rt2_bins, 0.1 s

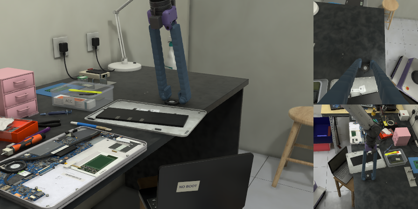R 323 -751 28, -27 -14 -95, -47 88 0, 47. Camera 947 234 363, -47 -83 -30, -87 49 0

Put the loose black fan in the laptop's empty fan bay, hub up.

0 136 132 138 129 127 128 193
